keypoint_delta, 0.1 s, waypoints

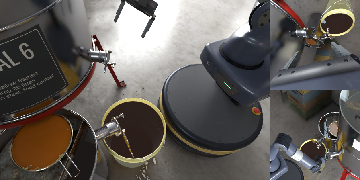R -3 372 555, -43 67 -60, 89 43 -16, 110. Camera 1037, 3 82 57, 100 -4 0

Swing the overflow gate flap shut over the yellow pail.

R500500495538521496467488515
